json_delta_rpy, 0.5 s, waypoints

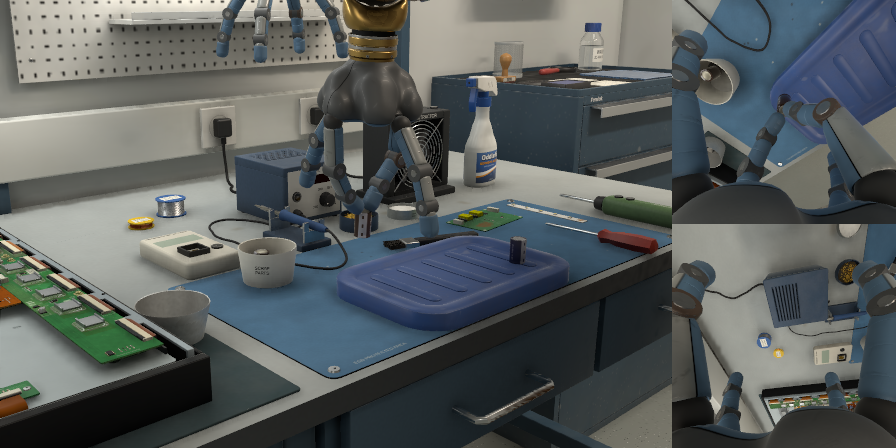R 747 -360 1090, 0 0 -100, 17 99 0, 195, tips 0 -110 179, 109 0 179, 0 109 179, -109 0 179. L 585 51 922, 6 -6 -100, -71 -70 0, 2, tips 0 12 178, 117 0 176, 1 -10 178, -116 0 177. Camera 544 1025 1168, 8 -96 -27, -100 -8 -1

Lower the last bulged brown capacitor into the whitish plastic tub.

{"right": {"position": {"x": -0.5, "y": -0.1, "z": -0.2}}, "left": {"position": {"x": 100.5, "y": -8.4, "z": -7.1}, "rotation": {"roll": -0.1, "pitch": -0.5, "yaw": 0.0}, "grip": 0.00, "thumb": {"thumb_x": 0.0, "thumb_y": -8.0, "thumb_z": -4.1}, "index": {"index_x": -0.9, "index_y": 0.0, "index_z": 0.5}, "middle": {"middle_x": -1.1, "middle_y": 11.4, "middle_z": -7.0}, "ring": {"ring_x": 0.6, "ring_y": 0.0, "ring_z": 0.0}}}
